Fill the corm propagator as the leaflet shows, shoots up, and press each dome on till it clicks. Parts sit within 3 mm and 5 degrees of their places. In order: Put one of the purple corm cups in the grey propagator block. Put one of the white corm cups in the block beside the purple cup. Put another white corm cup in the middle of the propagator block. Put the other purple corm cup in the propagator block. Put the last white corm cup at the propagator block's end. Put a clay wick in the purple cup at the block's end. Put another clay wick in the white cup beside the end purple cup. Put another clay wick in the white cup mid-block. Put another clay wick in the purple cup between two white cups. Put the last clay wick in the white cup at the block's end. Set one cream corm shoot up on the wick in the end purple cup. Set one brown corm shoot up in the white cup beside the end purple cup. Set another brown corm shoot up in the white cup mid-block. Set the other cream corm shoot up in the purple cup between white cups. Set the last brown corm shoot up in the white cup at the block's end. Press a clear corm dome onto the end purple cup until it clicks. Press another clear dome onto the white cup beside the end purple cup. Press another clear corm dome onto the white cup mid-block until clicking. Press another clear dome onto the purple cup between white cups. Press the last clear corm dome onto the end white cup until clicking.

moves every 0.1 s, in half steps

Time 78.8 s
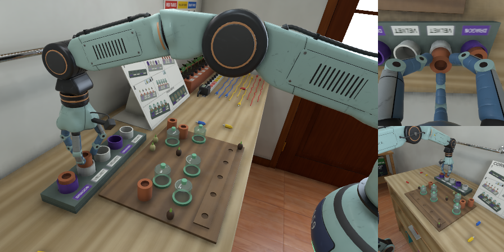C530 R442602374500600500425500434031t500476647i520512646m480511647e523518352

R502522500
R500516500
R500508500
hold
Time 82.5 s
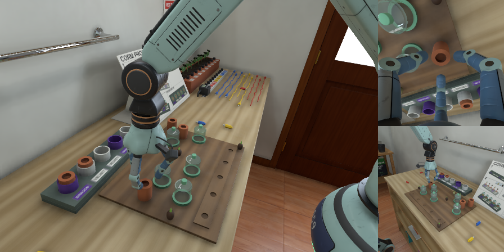C530 R485602359500600500403500475048t500468647i528516646m472516647e543476345

R500534500
R502528500
R500518500
R500510500
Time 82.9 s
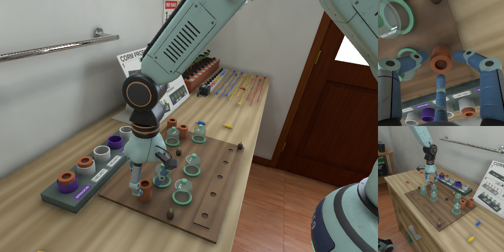C530 R485608359500600500403500475048t500468647i528516646m472516647e540480346

hold
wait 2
Rt500505500i496498500m505497500
hold
Rt500505500i496498500m505497500
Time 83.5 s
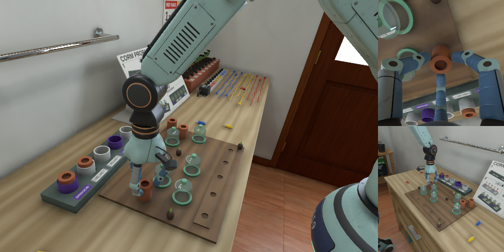C530 R485608359500600500403500475040t500472647i525514646m476514647e540480346

Rt500505500i496498500m505497500
Rt500505500i496498500m505497500
Rt500503500i496498500m505497499
Rt500502499i499499500m503498499
Rt500505498i495497498m507496497
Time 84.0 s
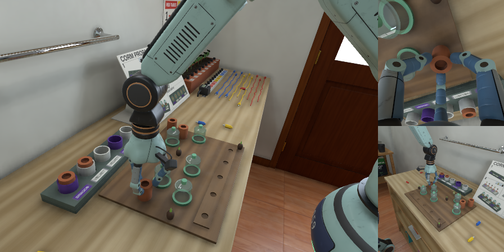C530 R485608359500600500403500475034t500475647i522513647m479512647e540480346

Rt500509497i491495496m511494495
Rt500510496i489494495m512493494
R500490500
R500474500t500507497i491495496m510494496
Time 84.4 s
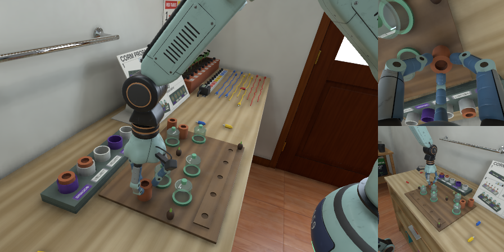C530 R485607359500600500403500475032t500476646i521513646m480512647e540479346

R500452500t500506498i493495497m508495497
R500434500
R491430509500496500500
R475440520500488500500t500507497i492495497m510494496
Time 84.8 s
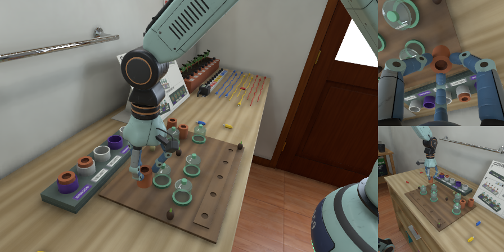C530 R484595359500600500403500474032t500476647i521512646m480512647e546473345

R456454538500480498500t500508497i491495496m510494495
R435470555500476498500t500509497i489494496m511493495
R423484565500474500500
R419494569500474500500
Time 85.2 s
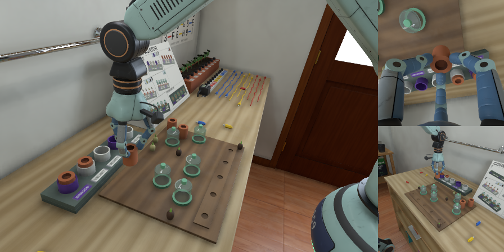C530 R471587370500600500409500458031t500476647i521512646m480511647e542479349

R419500569500472500500i490494495m511494495
R421504567500474502500
R426506562500474502500
R435510555502476502500
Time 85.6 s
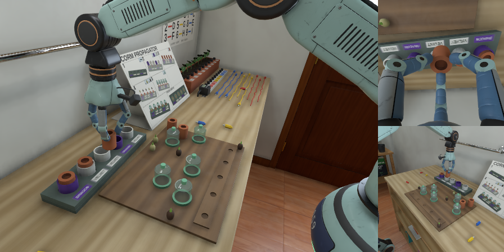C530 R455587385501600499419500441031t500476647i521512646m480511647e531498357

R454514538502482502500
R473516520
R488514510
R495508503
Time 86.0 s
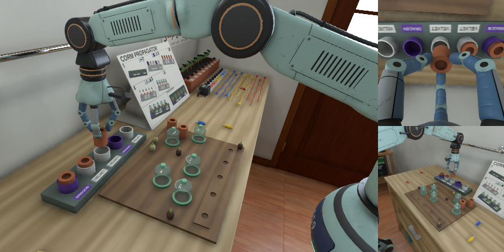C530 R448591390501600500425500434031t500476647i521512646m480511647e527512360

hold
hold
hold
R500510502
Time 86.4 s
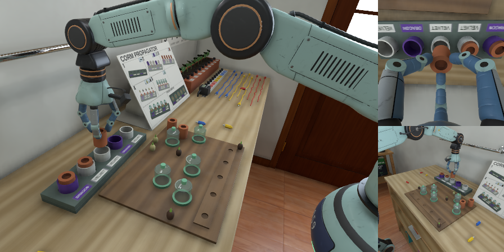C530 R448591390500600500424500435031t500476647i521512646m480511647e527512360

R497522504
R498526502
R500526500
R500524500
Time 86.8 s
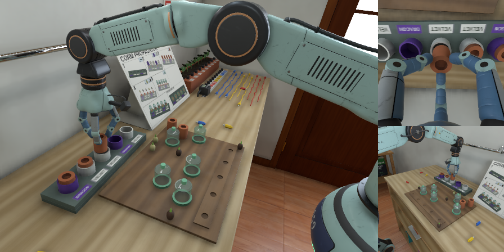C530 R447597391500600500424500435031t500476647i521512646m480511647e526515360

R500522500
R500522500
R500524500
R500522500
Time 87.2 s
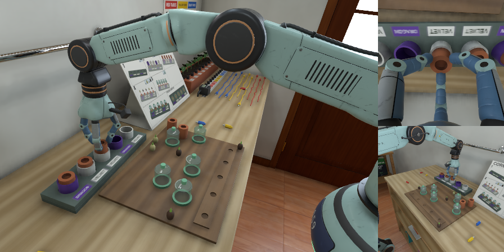C530 R447602391500600500424500435031t500476647i521512646m480511647e526518360

R500520500
R500518500
R500512500
R500506500
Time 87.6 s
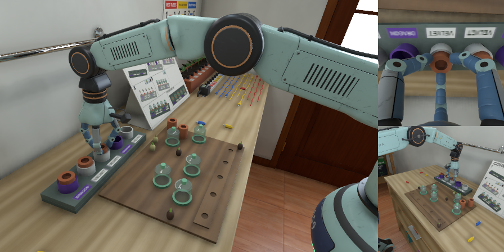C530 R447605391500600500424500435031t500476647i521512646m480511647e525520360

hold
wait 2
Rt500505498i495497498m505497498
Rt500499500i499500500m501500500
Rt500498500i502501500m498501500
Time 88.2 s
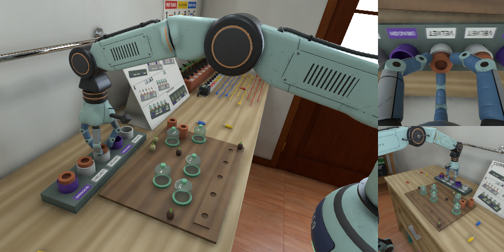C530 R447605391500600500424500435033t500475647i522512646m479512647e525520360

Rt500496500i504502500m497502500
Rt500493500i507504500m493504500
hold
Ri503502501m496502500
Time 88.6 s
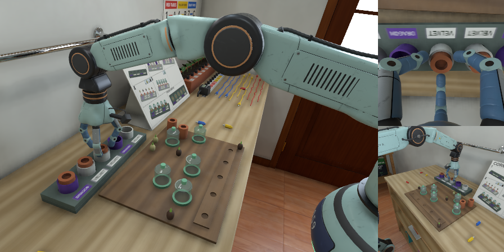C530 R447605391500600500424500435047t500468647i528516646m473516647e525520360

hold
R500490502
R502474502i499500500
R510462512
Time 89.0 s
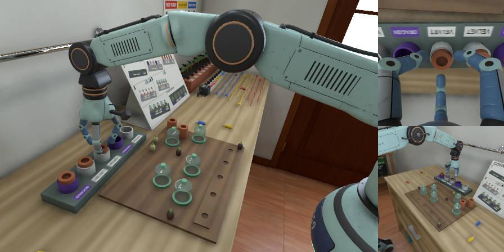C530 R447603391500600500424500435048t500468647i528516647m472516647e526518360

R526458528
R545462549
R561474568500502500500
R571486579500504500500
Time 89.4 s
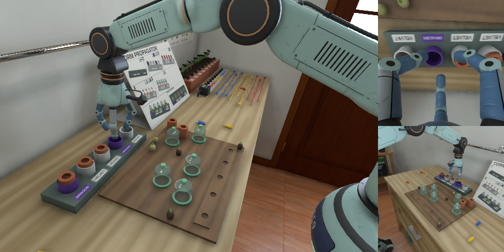C530 R458595403500600500424500435048t500468647i528516647m472516647e531507365

R573494582500506500500
R573498582
R571500579500504498500
R571500579500504498500
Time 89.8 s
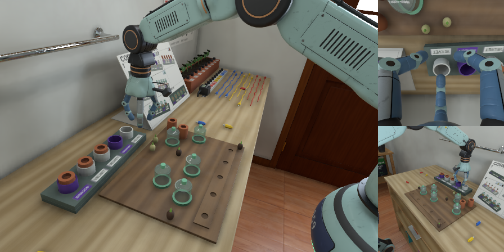C530 R474595420500600500422500438048t500468647i528516647m472516647e539500373

R573498582500506498500
R573500582
R571502579500504500500
R566504575500504500500
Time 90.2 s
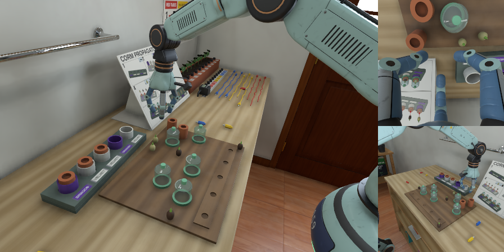C530 R489595438500600500419500441048t500468647i528516647m472516647e546498382

R557508563500504500500
R540514544500504500500
R522518526
R510516512
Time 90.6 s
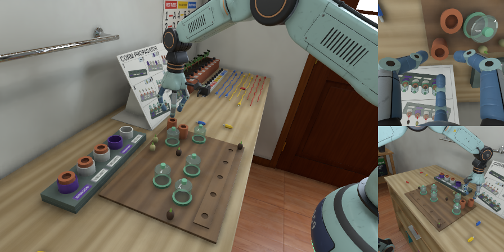C530 R497598446500600499418499442048t500468647i528516647m472516647e550500388

hold
hold
R500500500
hold
R500506500
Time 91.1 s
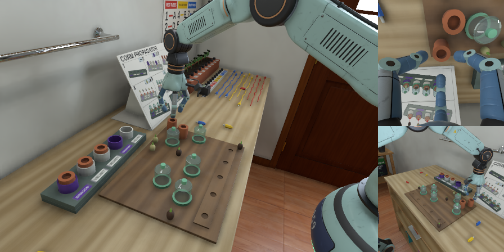C530 R497599446500600500418499442048t500468647i528516647m472516647e551500388

R502520498
R503530496
R502536498
R500532498
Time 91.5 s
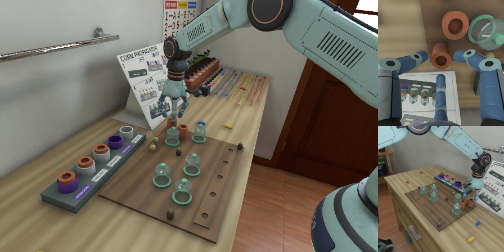C530 R498605446500600500418500442048t500468647i528516647m472516647e550503389

R500524498
R500514500
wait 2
R500500500
hold
Rt500506500i495497500m505497500
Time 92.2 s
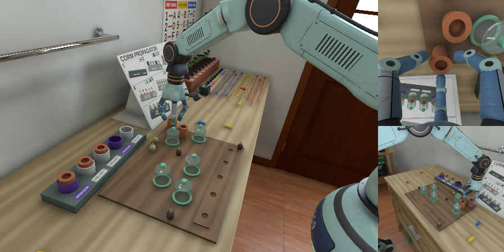C530 R498608446500600500418500442048t500468647i528516647m472516647e549504390

hold
Rt500506500i495497500m505497500
Rt500506500i495497500m505497500
Rt500506500i495497500m505497500
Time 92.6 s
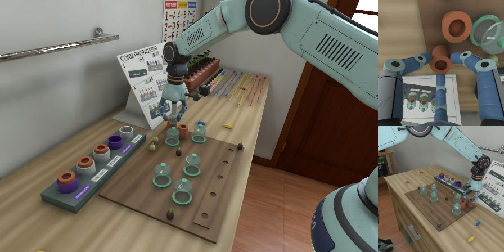C530 R498608446500600500418500442035t500475647i522513647m478513647e549504390

Rt500501500i495497500m505497500
Rt500503498i496497498m504498498
Rt500507497i492495496m508495496
Rt500511496i488493494m512493494
hold
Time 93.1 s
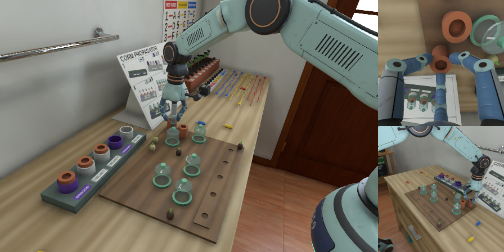C530 R498608446500600500418500442031t500476647i521512647m479511647e549504390

R500490500
R500474500
R500454500
R500434500
